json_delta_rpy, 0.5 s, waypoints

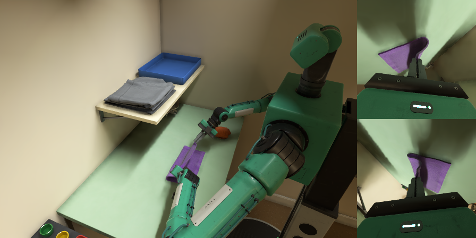R 514 -118 86, 39 62 -68, -80 -14 -58, 2. L 475 142 69, 55 -53 -64, 80 14 58, 3. Base. Camera 63 836 953, 43 -71 -56, -85 -53 2

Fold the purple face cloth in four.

{"right": {"position": {"x": -26.0, "y": -4.7, "z": -25.1}, "rotation": {"roll": -1.3, "pitch": -3.6, "yaw": -1.6}, "grip": 0.01}, "left": {"position": {"x": -26.0, "y": -5.1, "z": -17.2}, "rotation": {"roll": 2.5, "pitch": -3.3, "yaw": 1.8}, "grip": 0.00}}
